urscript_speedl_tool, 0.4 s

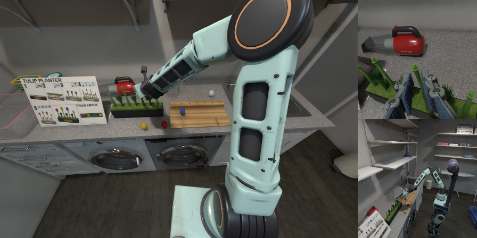R -220 428 575, -45 56 70, 84 0 55, 17. Base. Camera 651, 0 77 64, 100 0 0

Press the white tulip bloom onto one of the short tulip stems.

speedl(in_tool([-0.029, 0.068, -0.119, -0.07, 0.01, 0.05]), a=5)
rq_move(149)
set_base([0.000, 0.000, 0.000])
